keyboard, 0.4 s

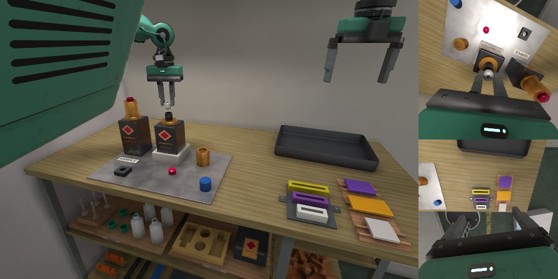R 339 82 509, 0 100 0, 99 0 -12, 110. L -147 194 724, 0 100 -1, -99 0 11, 23. Base. Camera 1223, 0 42 91, 100 1 0

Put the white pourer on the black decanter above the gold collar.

L> f10 w2 x23
